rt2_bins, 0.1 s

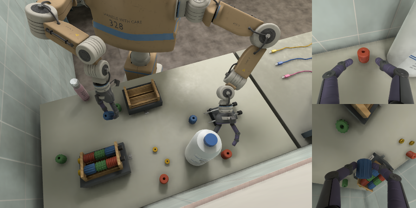R 470 -6 151, 33 9 -94, 37 91 21, 33, tips 0 -24 146, 0 26 147. L 466 536 56, 82 23 -53, 27 -96 0, 56, tips 0 37 146, 0 -36 147. Base. Camera 736 261 882, -44 -9 -90, -21 98 0

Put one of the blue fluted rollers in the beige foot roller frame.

0 114 140 130 137 144 120 218 128 128 128 128 128 128 128 128 128 128 128 128 141 128 128 128 128 128 128 128 128 128
